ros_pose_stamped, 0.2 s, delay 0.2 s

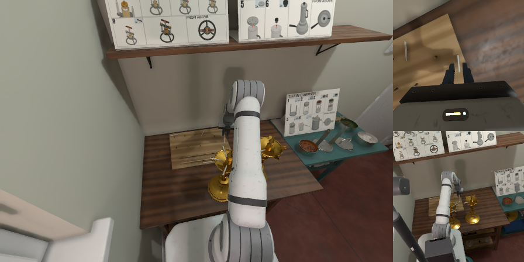R 677 -198 72, 11 -4 -99, -29 -96 0, 19. Base. Camera 3 134 823, 69 -14 -71, -19 -98 0
pose: {position: {x: 0.6771, y: -0.1978, z: 0.0716}, orientation: {x: 0.987, y: -0.147, z: 0.058, w: 0.009}}
gripper: {position: 0.0189}
base: {forward: 0.0000, left: 0.0000, turn_left: 0.000}

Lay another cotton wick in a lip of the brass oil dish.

pose: {position: {x: 0.6790, y: -0.1982, z: 0.0606}, orientation: {x: 0.987, y: -0.147, z: 0.059, w: 0.009}}
